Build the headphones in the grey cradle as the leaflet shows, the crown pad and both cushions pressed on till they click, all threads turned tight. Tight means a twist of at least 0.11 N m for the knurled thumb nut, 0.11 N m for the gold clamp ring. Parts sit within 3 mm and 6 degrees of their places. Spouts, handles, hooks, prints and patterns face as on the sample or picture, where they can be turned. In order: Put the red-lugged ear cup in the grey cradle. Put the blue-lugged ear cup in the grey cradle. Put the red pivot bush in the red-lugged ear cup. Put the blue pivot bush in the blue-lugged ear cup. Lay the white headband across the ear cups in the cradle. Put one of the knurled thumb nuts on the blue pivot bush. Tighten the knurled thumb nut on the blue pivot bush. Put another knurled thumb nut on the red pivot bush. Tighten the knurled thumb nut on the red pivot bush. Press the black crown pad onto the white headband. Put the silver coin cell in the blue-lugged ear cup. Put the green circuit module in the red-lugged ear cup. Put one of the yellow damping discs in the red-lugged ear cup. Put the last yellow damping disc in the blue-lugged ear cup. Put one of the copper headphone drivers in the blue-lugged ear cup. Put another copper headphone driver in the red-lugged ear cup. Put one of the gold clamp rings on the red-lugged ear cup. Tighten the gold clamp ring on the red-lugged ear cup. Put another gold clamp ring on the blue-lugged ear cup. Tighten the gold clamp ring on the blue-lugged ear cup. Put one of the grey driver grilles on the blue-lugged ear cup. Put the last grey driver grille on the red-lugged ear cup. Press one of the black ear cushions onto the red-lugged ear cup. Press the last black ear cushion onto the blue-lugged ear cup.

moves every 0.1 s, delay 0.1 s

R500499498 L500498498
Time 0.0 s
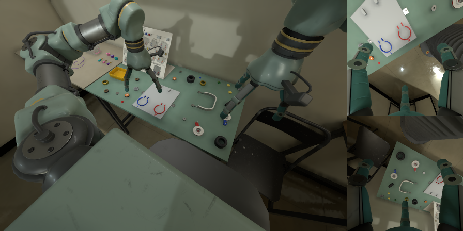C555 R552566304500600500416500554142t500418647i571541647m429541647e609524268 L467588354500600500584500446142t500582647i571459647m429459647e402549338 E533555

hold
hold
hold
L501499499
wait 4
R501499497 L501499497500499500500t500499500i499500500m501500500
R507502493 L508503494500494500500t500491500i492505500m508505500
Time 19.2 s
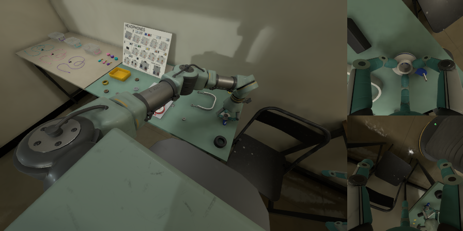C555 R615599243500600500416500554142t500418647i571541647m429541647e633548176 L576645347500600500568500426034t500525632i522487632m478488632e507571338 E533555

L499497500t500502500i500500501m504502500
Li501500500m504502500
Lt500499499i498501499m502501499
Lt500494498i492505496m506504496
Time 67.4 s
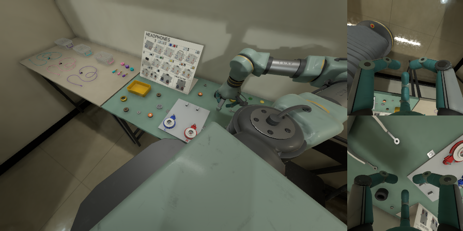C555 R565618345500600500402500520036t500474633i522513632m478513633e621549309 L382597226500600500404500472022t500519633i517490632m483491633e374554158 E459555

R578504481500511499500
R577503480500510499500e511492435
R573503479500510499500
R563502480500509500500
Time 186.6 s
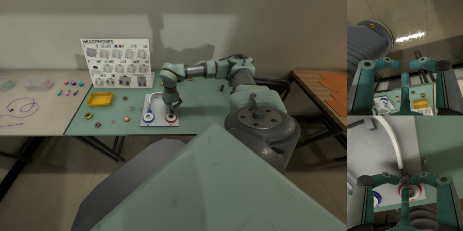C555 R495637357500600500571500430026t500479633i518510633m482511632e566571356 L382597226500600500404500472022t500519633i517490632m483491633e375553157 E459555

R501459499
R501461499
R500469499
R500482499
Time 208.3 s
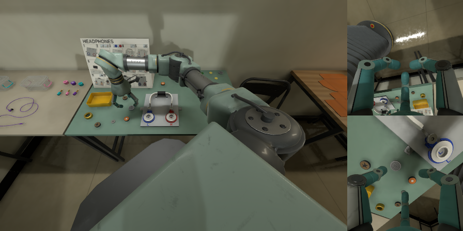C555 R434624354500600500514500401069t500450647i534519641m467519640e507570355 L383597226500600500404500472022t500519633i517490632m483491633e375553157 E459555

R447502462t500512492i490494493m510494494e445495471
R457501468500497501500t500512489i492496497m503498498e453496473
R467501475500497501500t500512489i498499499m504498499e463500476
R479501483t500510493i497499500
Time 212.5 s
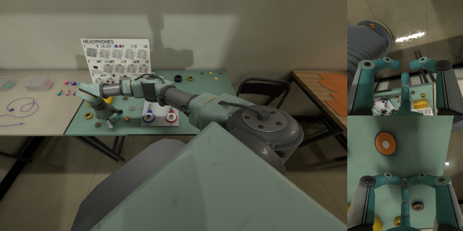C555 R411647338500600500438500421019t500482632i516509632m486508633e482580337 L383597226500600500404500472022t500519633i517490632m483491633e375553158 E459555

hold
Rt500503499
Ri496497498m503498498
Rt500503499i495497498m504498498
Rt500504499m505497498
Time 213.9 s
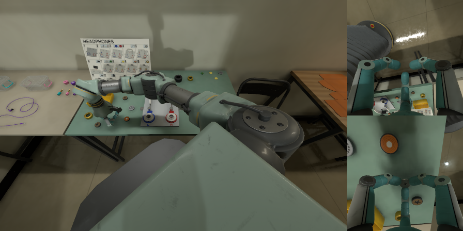C555 R411641338500600500438500421018t500483632i515509632m486508632e482578338 L383597226500600500404500472022t500519633i517490632m483491633e376553157 E459555

R521448502500502500500
R536456503500503500500
R553473506500504500500
R565489507499504500500
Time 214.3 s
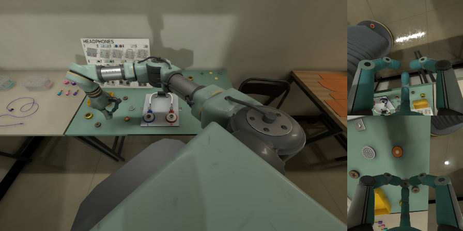C555 R419625339500600501436500423018t500483632i515509632m486508632e488569345 L383597226500600500404500472022t500519633i517490632m483491633e376553158 E459555

R571503508499504499500
R573509507499504499500
R570512506500504499500
R566511506500504500500
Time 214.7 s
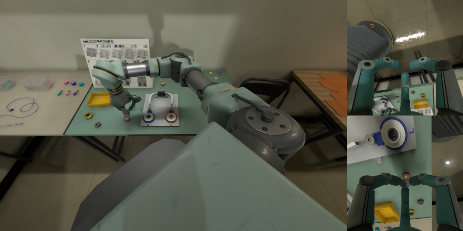C555 R442626342500600500433500426018t500483632i515509632m486508632e508570355 L383597226500600500404500472022t500519633i517490632m483491633e375553157 E459555

R555510505500504500500
R543507504499504500500
R530505503
R520503502
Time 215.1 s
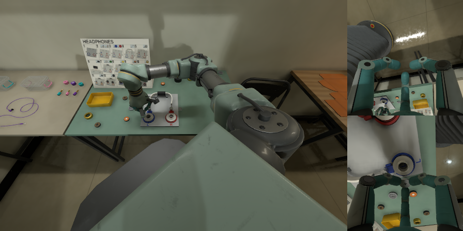C555 R460629343500600500429500429018t500483632i515509632m486508632e527573359 L382597226500600500404500472022t500519633i517490632m483491633e375553157 E459555

R511501501500501499500
hold
hold
hold
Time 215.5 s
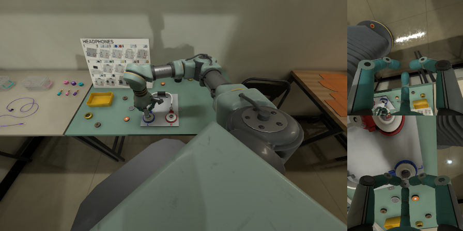C555 R463630344501600500428500430018t500483632i515509632m486508632e532574359 L382597226500600500404500472022t500519633i517490632m483491633e375553157 E459555

hold
hold
Ri494495496m505496497
hold
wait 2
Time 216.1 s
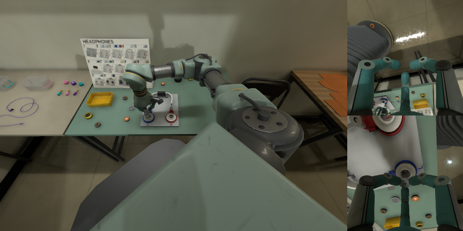C555 R463630344501600500428500430018t500482632i515508632m486508632e532574359 L382597226500600500404500472022t500519633i517490632m483491633e375553157 E459555

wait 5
R500507499500500501500
R499514498
R499521498
R500521499
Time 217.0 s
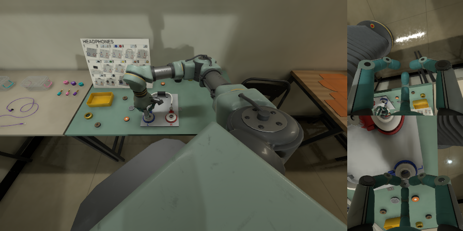C555 R463632344500600500428500430018t500482632i515508632m486508632e532575359 L382597226500600500404500472022t500519633i517490632m483491633e375553157 E459555

R500517500
R501511499
R501506499
R501504499
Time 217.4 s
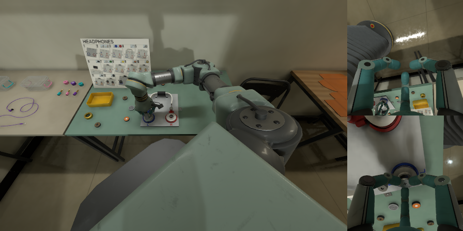C555 R462639344500600500428500430018t500482632i515508632m486508632e532579358 L382597226500600500404500472022t500519633i517490632m483491633e375553157 E459555

R501504500
R501503500
R502502500
hold
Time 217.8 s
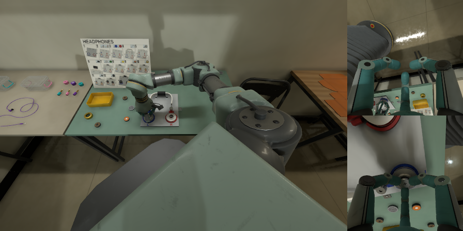C555 R462640343500600500428500430018t500482632i515508632m486508632e532580357 L382597226500600500404500472022t500519633i517490632m483491633e375553157 E459555

hold
Rt500502499i497498498m503498498
Rt500500501i499500500m501500500
Rt500498500i501501500m499501500
Rt500497500i503501500m497501500
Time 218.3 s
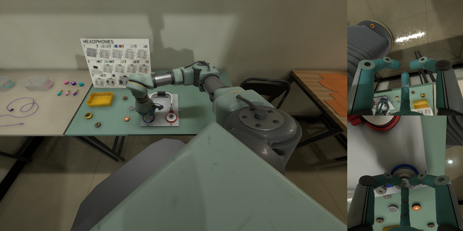C555 R463640344500600500428500430018t500482632i515509632m486508632e532580358 L382597226500600500404500472022t500519633i517490632m483491633e375553157 E459555

Rt500495500i504502500m496502500
R501500500t500494501i505503501m494504501
Rt500495501i505503501m494504501
Rt500495501i505503501m494504501
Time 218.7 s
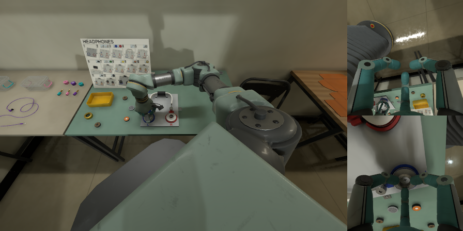C555 R463641344500600500428500430027t500477631i518510631m482510631e532580358 L382597226500600500404500472022t500519633i517490632m483491633e375553157 E459555

hold
Rt500500501i503502502m499501501
Ri500500501m501500500
Rt500502500
Ri498499500m501499500
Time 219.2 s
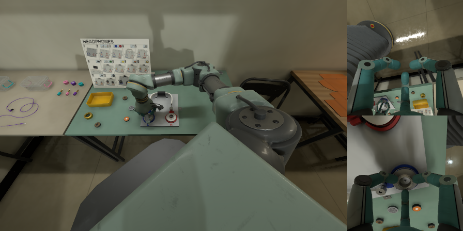C555 R463641343500600500428500430034t500475633i522512633m479513633e532580357 L382597226500600500404500472022t500519633i517490632m483491633e375553157 E459555

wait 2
R501491500
R501481500
R502467500
R504457499500501500500
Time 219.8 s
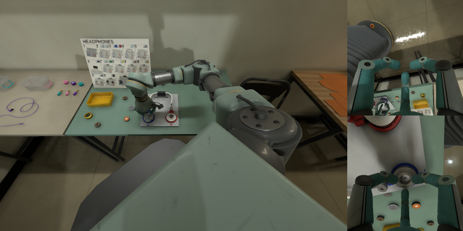C555 R463637344500600500428500430032t500476633i521512633m479512633e532579358 L382597226500600500404500472022t500519633i517490632m483491633e375553157 E459555

R511451500500503500500
R522452501500506500500
R540465502500508500500
R555480503500509500500
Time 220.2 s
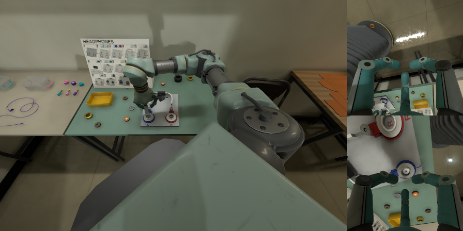C555 R467622344500600500426500433032t500476633i521512633m479512633e534570360 L383597226500600500404500472022t500519633i517490632m483491633e375553157 E459555

R561493503500509500500
R558500503500509500500
R545502503500508500500
R532503502499507500500
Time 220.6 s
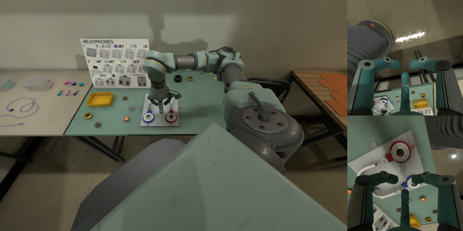C555 R486619345499600501419500442032t500476633i521512633m479512633e552567360 L382597226500600500404500472022t500519633i517490632m483491633e375553157 E459555

R518501501
hold
hold
hold
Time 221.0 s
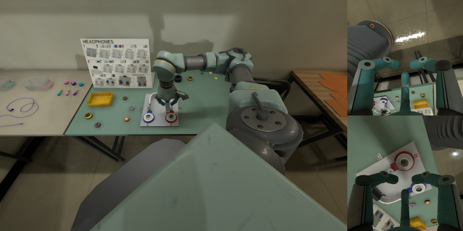C555 R492620345499600500416499446032t500476633i521512633m479512633e561567358 L382597226500600500404500472022t500519633i517490632m483491633e375553157 E459555

hold
B497497506
B493490518
B487483532
B482476544
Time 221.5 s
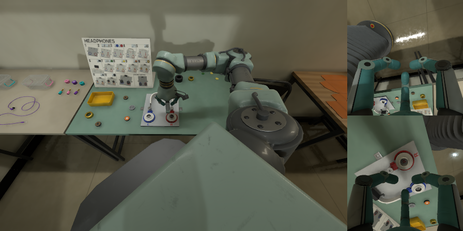C555 R492620345500600500416500446032t500476633i521512633m479512633e563567358 L383598226501600500404501472022t500519633i517490632m483491633e376553157 E459555

B477470555
B474464565
B471460572
B470457577
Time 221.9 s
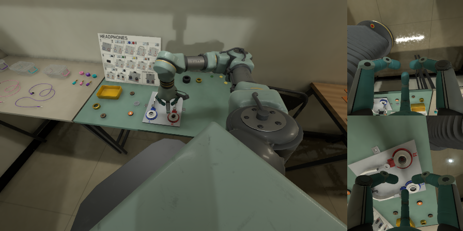C555 R493620345499600500416499446032t500476633i521512633m479512633e562567358 L383597226500600500404500472022t500519633i517490632m483491633e375553158 E459555

B469455580
B469455581
B469456579
B471458575
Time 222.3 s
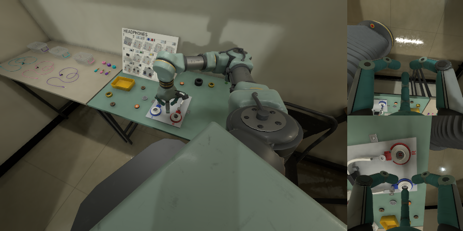C555 R492620346499600500416499446032t500476633i521512633m479512633e561567358 L382597226500600500404500472022t500519633i517490632m483491633e375553158 E459555

B473461569
B476467561
B480473551
B485479539
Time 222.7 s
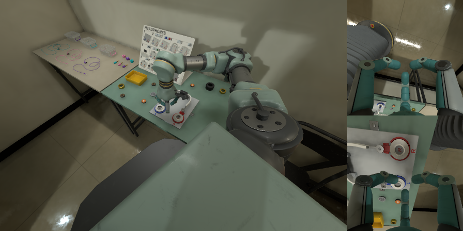C555 R491620346499600500416499446032t500476633i521512633m479512633e560567358 L382597226500600500404500472022t500519633i517490632m483491633e374553158 E459555

B489486526
B495494512
hold
hold
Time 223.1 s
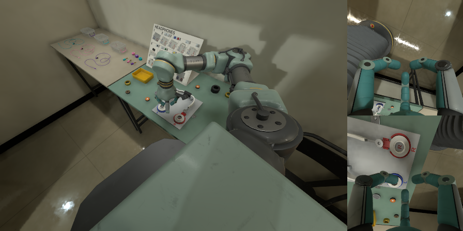C555 R491620346499600500416499445032t500476633i521512633m479512633e560567358 L382597226500600500404500472022t500519633i517490632m483491633e374553158 E459555

hold
hold
hold
hold
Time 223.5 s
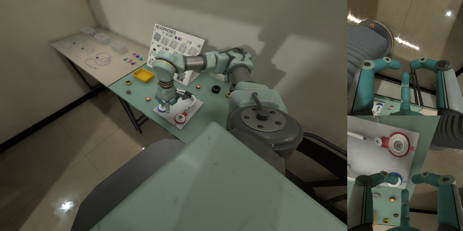C555 R492620345499600500416499445032t500476633i521512633m479512633e562567358 L383598226500600500404500472022t500519633i517490632m483491633e375553157 E459555

hold
hold
hold
hold
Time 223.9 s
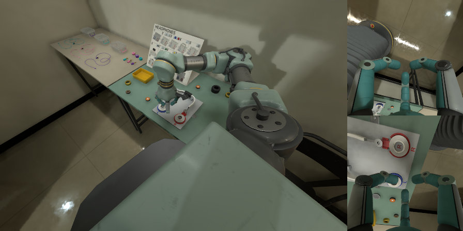C555 R492620345499600500416499446032t500476633i521512633m479512633e561567358 L382597226500600500404500472022t500519633i517490632m483491633e375553157 E459555

hold
R510499502500502500500
R520500505500504499500
R537501511500506499500
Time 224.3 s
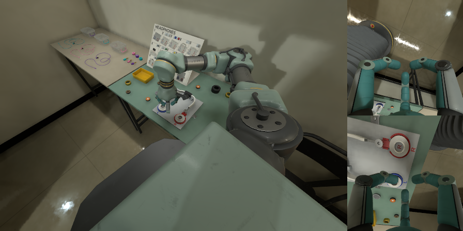C555 R493620346499600500416499446032t500476633i521512633m479512633e562567358 L382597226500600500404500472022t500519633i517490632m483491633e375553157 E459555

R550501515500507500500
R563502519500508500500
R569502520500509500500
R572502521500510500500
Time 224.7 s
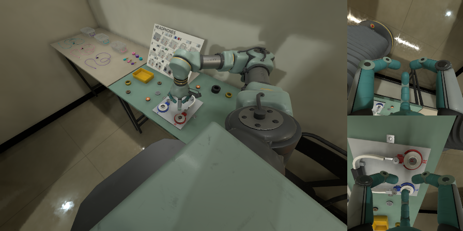C555 R510621351500600500411500454032t500476633i521512633m479512633e577564352 L382597226500600500404500472022t500519633i517490632m483491633e375553157 E459555

R573502522500510500500
R573502522501511500500
R573502522501511500500
R573502521500511500500
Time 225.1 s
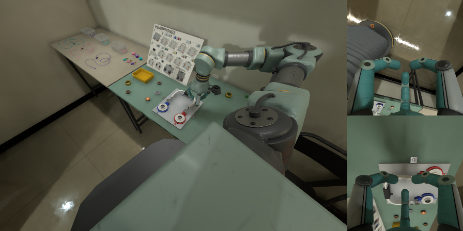C555 R534622359500600500406500465032t500476633i521512633m479512633e598554339 L382597226500600500404500472022t500519633i517490632m483491633e375553157 E459555

R573502521500511500500
R572502521500511500500e525479467
R572502522500512500500e519483472
R572502522500512500500e515487476
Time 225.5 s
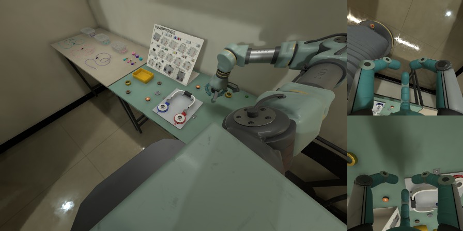C555 R559624367499600500403499477032t500476633i521512633m479512633e610544326 L382598226500600500404500472022t500519633i517490632m483491633e374554158 E459555

R573502521500512499500e512488479
R573502521501511499500
R573501521501510499500
R572502521501510499500
